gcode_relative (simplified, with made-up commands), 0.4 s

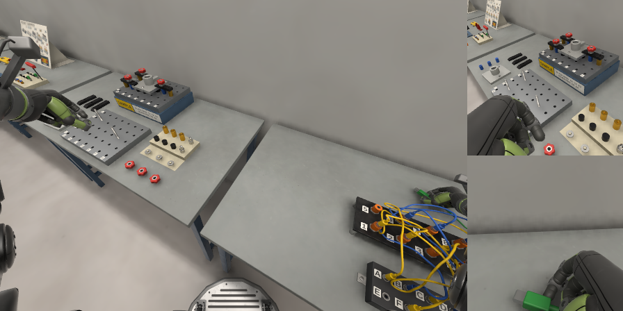R 439 -724 4, 41 25 -88, 52 -86 -1, 4, tips 18 33 106, 18 59 108, 7 44 63, -10 42 57, -22 41 51. L 465 363 338, 30 -35 -89, -76 -65 0, 11, tips 17 -29 106, 17 -66 107, 7 -44 74, -10 -40 66, -21 -39 59. Base. Head 0 48. Camera 101 -1 618, 67 0 -74, 0 -100 0

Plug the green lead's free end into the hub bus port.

T1 G91 G1 X-4.9 Y0.1 Z82.0 A0.0 B1.0 C-1.6 S0.0
T1 M100 (thumb) 1.1 8.2 -5.0
T1 M100 (index) 1.9 -7.0 -5.6
T1 M100 (middle) 0.0 0.8 -1.1
T2 G91 G1 X-0.1 Y-0.5 Z0.2 A0.0 B0.0 C0.0 S11.4
